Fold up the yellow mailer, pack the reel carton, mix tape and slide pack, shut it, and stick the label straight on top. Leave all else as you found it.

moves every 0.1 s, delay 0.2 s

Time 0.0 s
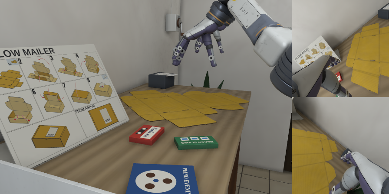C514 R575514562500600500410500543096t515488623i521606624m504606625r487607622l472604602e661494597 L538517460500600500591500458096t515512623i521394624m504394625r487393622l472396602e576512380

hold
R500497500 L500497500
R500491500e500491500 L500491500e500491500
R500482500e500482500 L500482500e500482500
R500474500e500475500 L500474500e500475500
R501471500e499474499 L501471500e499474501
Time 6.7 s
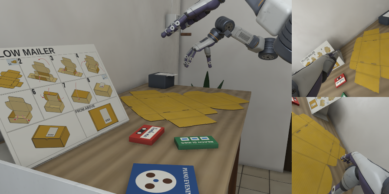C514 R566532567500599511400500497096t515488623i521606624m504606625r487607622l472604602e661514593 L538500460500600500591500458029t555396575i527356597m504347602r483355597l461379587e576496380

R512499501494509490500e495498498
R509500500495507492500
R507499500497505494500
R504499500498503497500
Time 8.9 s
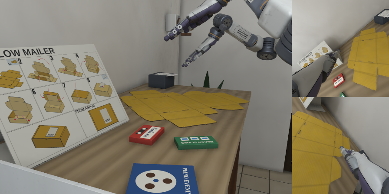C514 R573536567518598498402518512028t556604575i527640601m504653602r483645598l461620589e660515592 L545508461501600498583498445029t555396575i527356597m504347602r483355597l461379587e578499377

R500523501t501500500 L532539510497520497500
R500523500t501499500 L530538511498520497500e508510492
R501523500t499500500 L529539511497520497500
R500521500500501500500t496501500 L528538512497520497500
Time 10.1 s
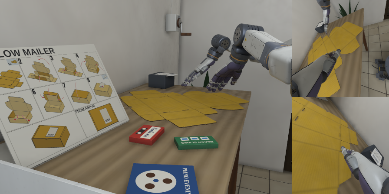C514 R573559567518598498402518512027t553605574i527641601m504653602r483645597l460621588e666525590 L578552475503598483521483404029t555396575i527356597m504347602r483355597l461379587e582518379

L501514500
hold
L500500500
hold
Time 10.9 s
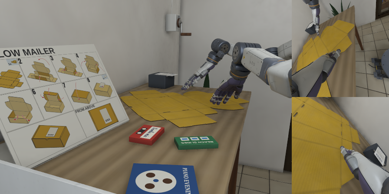C514 R573563567518598498402518512028t555604574i527641601m504653602r483645597l460621588e666526589 L579564476503598483516482403029t555396575i527356597m504347602r483355597l461379587e584522379

R499514500 L499514501
R500507500i500502497 L500508500
Ri500502497 Lm500501502
Ri500503496 Lm501501502
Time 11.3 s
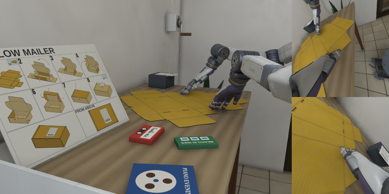C514 R573568567517599498402517513029t555604574i526641600m504654601r483645597l460621588e667529588 L579569476503599484517483403030t555396575i527356597m504346600r482355597l461379587e586524379

Rm501499502 Lr500500499
Lm501503503
R500502495500499498500i501503495 L498501505498498499500r499500500
R501500489500497498500i501503495m501499501 L495499513498496499500m501503504r500500501
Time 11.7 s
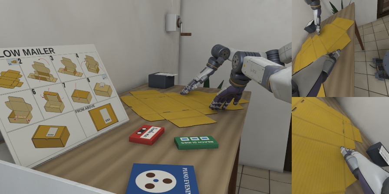C514 R573569567516599498402516513029t555604574i526642599m504655601r483645597l460621588e667529588 L579569476502599484518484403030t555396575i527356597m504345600r482355597l461379587e586524379

R504500487499496498500i501503495m501498502 L502499516498500499500
R509500492499496498500i501503494 L514500514498507499500m500502503
R512500496500496498500i501503496m501498501 L527500511498514500500r500500499
R513500496500496499500i500500499m502497503 L533501512499518500500m502501501
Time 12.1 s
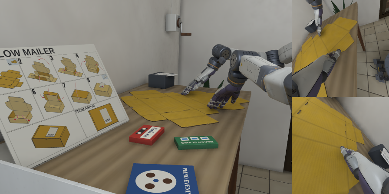C514 R574568563517599498402517509030t555604574i527643598m503655600r483645597l460621588e668529588 L580568481503599484517484403030t555396575i527356597m503346602r482355598l461379587e584526384

R510501494500496499500m503496504 L536501516499519500500m503501501r500500499
R506501491499496499500i500499500 L536501521499518499500
R500501485500496499500i500502497 L536501527498516499500m503502502r500500501e490508536
R493502479500495499500 L533501532498513499500m503502502
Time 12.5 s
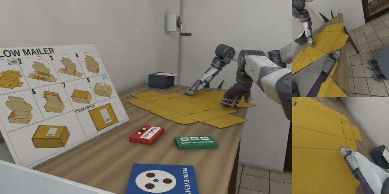C514 R578568560517599499402517503028t555604574i526640601m504654601r483645597l460621588e670529589 L595568488498599484492484402029t555396575i527356597m504347602r482355597l461379587e583529390

R484502473500495499500i501503496 L525501534
R477502470499496499500i501503495m503498503l500499500 L515502532499500500500
R480502476500497499500m503498503 L507502523r500500499
R489502488500498499500i501504494m503497504 L502502511499498500500
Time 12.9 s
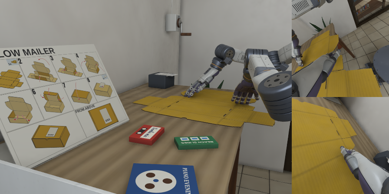C514 R572568550517599500401517498028t555604574i526641600m504654601r483645597l461620589e663531585 L604568500497599484485484403029t555396575i527356597m506347602r482355598l461379587e580532406

Rl499504495 Lm500501501r500500499
Ri500501499m503497504
Ri500500499 Lm499501501r500500501
R500497500 L499497500m499501501
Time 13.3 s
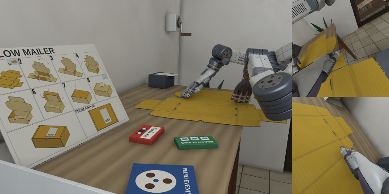C514 R570568549516599501401516498029t555604574i527642599m504653602r483645597l461620589e661531583 L604568502497599484486484402029t555396575i527356597m506347602r482355597l461379587e580533409

R501484501m503498502 L498484499
R507474505500496498500i500501499 L495473498499496500500m498501501
R522473518500488499500i500501499m500500499 L486473495499488500500m499499499r500500499
R538480530500480500500i500501498m498502498e537483530 L478481492500481500500
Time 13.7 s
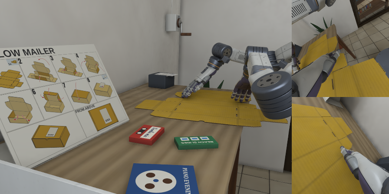C514 R572562550518598501402518494027t555604574i526640601m507651604r483645597l460621588e660529584 L603562501498599483489483402029t555396575i527356597m505348603r482355598l461378587e579531410

R547487538500475500500i500502498 L471487492500475500500r500500499
R549490539499474500500i500503496m498501499 L467490493500472500500
R549492538499473499500 L464492497499471500500
R549493534499473499500 L461494503499473500500
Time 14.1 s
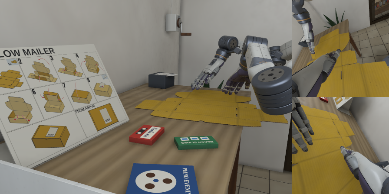C514 R588557562516598506407517467028t555604574i526641600m505653603r483645597l460621588e677522595 L594557499503599483517483403029t555396575i527356597m504347602r482355597l461378587e578528406

R550496522500474499500 L460496515500476500500
R549500508500478500500 L458501526500481501500
R546504489500484500500 L459505536500487501500
R542508473499490499500 L461509543500492501500
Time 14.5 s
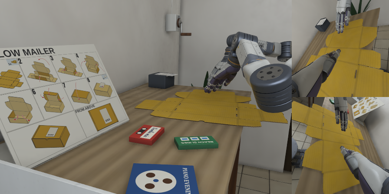C514 R607555571513598511424518437028t555604574i526641600m504653602r483645597l460621588e695516601 L578555504509598485549482414029t555396575i527356597m504347602r482355597l461378587e576527411

R539512460 L464512548
R537514454 L466514551500499501500
R535514453500500500500 L468514550e501491548
R529514458 L473514544
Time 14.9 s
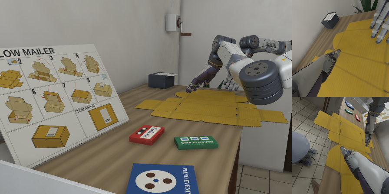C514 R623559557513598512430518431028t555604574i526641600m504653602r483645597l460621588e706514601 L563559522510598485555482419029t555396575i527356597m504347602r482355597l461378587e576526429

R517516475 L483517526
R506518490 L494519510
R501517499 L499517501
R500512500 L501512500
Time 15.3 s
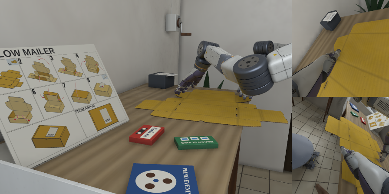C514 R630566545513598512430518431028t555604574i526641600m504653602r483645597l460621588e709517600 L556566534510598485555482418029t555396575i527356597m504347602r482355597l461378587e578525440

hold
L500503500
hold
hold
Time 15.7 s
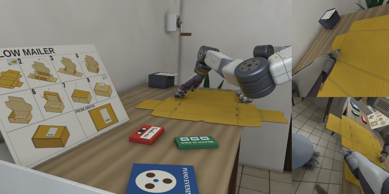C514 R631568545512599512430517431028t555604574i526641600m504654602r483645597l460621588e710517600 L556568534509599486555483418030t555396575i527356597m504346601r482355597l461378587e578526439

R491502500500503499500 L506501493499502499500
R485502502500507499500 L510501484499504499500
R487502514501512499500 L502501470500502499500m501502502
R495501528501517500500 L490501459500499499500m501502503
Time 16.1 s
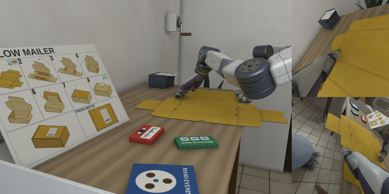C514 R628568545513599511428517433029t555604574i526641600m506655601r483645597l460621588e708519599 L558568531509599485553483417030t555396575i527356597m504345600r482355597l461378587e578527436

R496501533501520500500 L485500452499497499500m500503504
R490501530501521499500m496497503 L489500450499498499500e497498453
R479502523501521499500m495497504 L494501449
R470502518501521499500i502503496m494496504 L497502447
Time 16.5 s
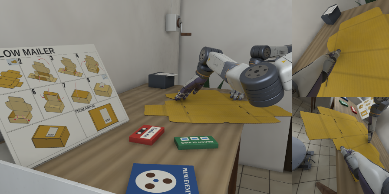C514 R625568557515599507412517455029t555604574i525641600m508655599r483645597l460621588e712515600 L554568512509599486555483418030t555396575i527356597m505345600r482355597l461378587e577528420

R463502511501520499500i502503495m494496504e470518495 L502502447m499504504
R457502505501519498500i502503495m494496504 L505501448m499504505
R451502499501517498500i501503495 L507502450m499505506
R452502494501514498500i500501498m495496504 L509502454499501499500
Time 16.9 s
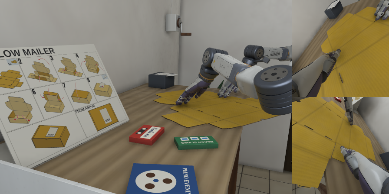C514 R612568560516599503404516476029t555604574i527642599m505653601r483645597l460621588e703521599 L554568493509599486555484418030t555396575i527356597m505345600r482355597l461378587e579527399

R468503491 L515502459499504499500m499504505l499498497
R488503491501501498500i500500499m498496504 L520502466499505499500
Ri500502498m500496505 L516501480499504499500
Ri500503497 Lm500504504
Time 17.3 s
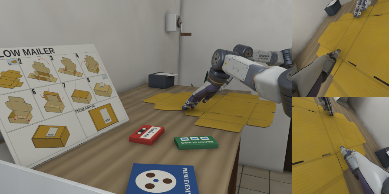C514 R599568558516599502402516487028t555604574i526641601m500653601r483645597l460621588e690528595 L559568477508599486551484416030t555396575i527356597m504345600r482355597l460378587e584524383

Ri500503496 L501501500m500504504
R500502499i501503495m502496504 Lm501503503
Ri501502497m503497504 Lm501504504
R500497499i501503496m503497504 L499496500
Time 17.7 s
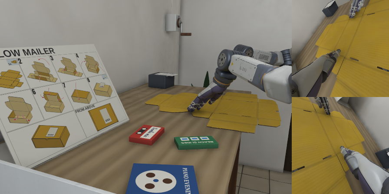C514 R600568558516599502402516487029t555604574i527642599m500653602r483645597l460621588e690528595 L561568475508599486550484415029t555396575i527356597m504347602r482355597l460378587e585524380

R500487499500499499500i500503496m504497504 L497486500m501504504
R503483499499497500500m504497503 L492483498501502500500
R509487499499493502500i500502498m503500500 L486490495504505501500m500498498
R520497498498487505500m501502497 L475502489509510502500m500497497
R531503496496480508500i500502497m500503497l500499500 L462511484515515504500m500497497
